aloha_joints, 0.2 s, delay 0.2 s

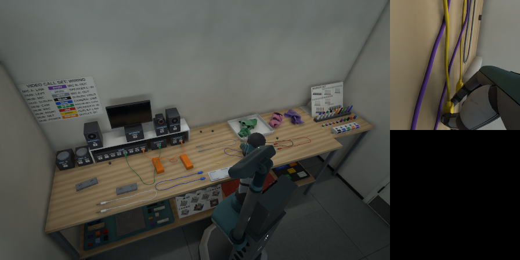R joints 52 22 131 -32 -63, 378 -439 12, -8 -76 -64, 99 -11 0, 6, tips 15 32 124, 15 62 126, 6 43 75. Torso joints 475. Base. Camera -285 706 1282, 58 -48 -66, -62 -78 3
[0.902, 0.389, 2.285, -0.562, -1.102, 0.06, 0.015, 0.032, 0.124, 0.015, 0.062, 0.126, 0.006, 0.043, 0.075, 0.475, 0.000, 0.000, 0.000]

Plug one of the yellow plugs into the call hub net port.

[0.903, 0.390, 2.285, -0.561, -1.102, 0.00, 0.015, 0.040, 0.123, 0.016, 0.051, 0.124, 0.006, 0.043, 0.073, 0.475, 0.000, 0.000, 0.000]
